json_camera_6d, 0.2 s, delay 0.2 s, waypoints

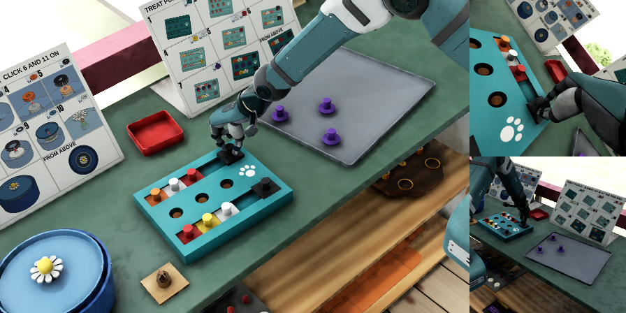R -10 -20 1346, 10 71 69, -86 -28 42, 4, tips 16 34 125, 16 62 126, 7 43 69. Camera 1785, -9 -72 -68
{"arm": {"position": [-0.010, -0.020, 1.346], "rotation": [-0.497, 0.640, -0.586, -0.862, -0.284, 0.421], "gripper": 0.004, "thumb": [0.016, 0.034, 0.125], "index": [0.016, 0.062, 0.126], "middle": [0.007, 0.043, 0.069]}}

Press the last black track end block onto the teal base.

{"arm": {"position": [-0.010, -0.012, 1.353], "rotation": [-0.503, 0.639, -0.582, -0.858, -0.289, 0.424], "gripper": 0.000, "thumb": [0.015, 0.039, 0.124], "index": [0.016, 0.058, 0.124], "middle": [0.006, 0.043, 0.069]}}
